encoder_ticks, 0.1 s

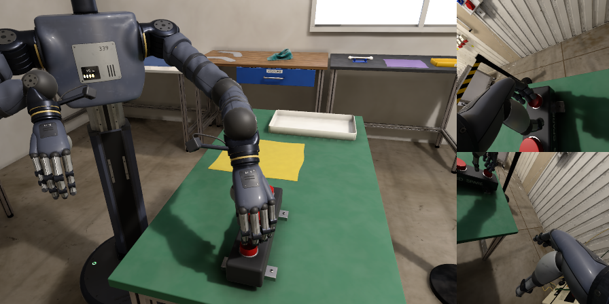R joints 58 42 -64 130 37 -97 72, 463 -130 168, 0 0 -100, 100 0 0, 96, tips 15 -12 123, 21 106 124, 4 106 125, -13 107 122, -28 104 102. L joints 62 21 -49 56 46 -62 10, 730 186 97, -3 0 -100, -97 24 3, 44, tips 15 -16 124, 21 -74 125, 4 -76 125, -12 -77 122, -28 -79 110. Torso joints 754. Base. Camera 1182 -49 542, -81 37 -46, 42 91 -3
2709,2531,1320,3527,2471,939,2865,96,15,-12,123,21,106,124,4,106,125,-13,107,122,-28,104,102,2748,2289,1489,2686,2573,1339,2165,44,15,-16,124,21,-74,125,4,-76,125,-12,-77,122,-28,-79,110,754,0,0,2048

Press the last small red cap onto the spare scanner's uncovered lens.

2712,2527,1321,3513,2473,945,2857,94,15,-4,124,21,98,125,4,98,125,-13,99,122,-28,98,106,2765,2284,1487,2679,2580,1295,2160,51,15,-16,124,21,-83,127,4,-81,127,-12,-78,122,-28,-80,110,753,0,0,2048
